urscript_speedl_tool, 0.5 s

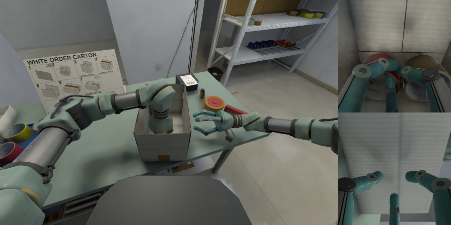R 121 448 379, -100 0 1, 1 -87 50, 44, tips 0 -30 147, 26 15 146, -26 15 147. L -33 501 315, -3 99 -10, 85 8 53, 8, tips 0 10 144, 14 6 143, -4 -11 144. Base. Head 0 46. Camera 551, 0 72 69, 100 0 0

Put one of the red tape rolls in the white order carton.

speedl(in_tool([0.000, 0.000, 0.000, 0.00, 0.00, 0.00]), a=5) # right
rq_move(176) # right
set_thumb([0.000, 0.000, 0.000]) # right
set_index([0.000, 0.000, 0.000]) # right
set_middle([0.000, 0.000, 0.000]) # right
speedl(in_tool([0.008, 0.008, -0.167, 0.00, 0.00, 0.00]), a=5) # left
rq_move(206) # left
set_thumb([0.000, 0.022, 0.006]) # left
set_index([0.012, -0.031, 0.008]) # left
set_middle([-0.026, -0.001, 0.004]) # left
set_base([0.000, 0.000, 0.000])
set_head([0.00, 0.00])
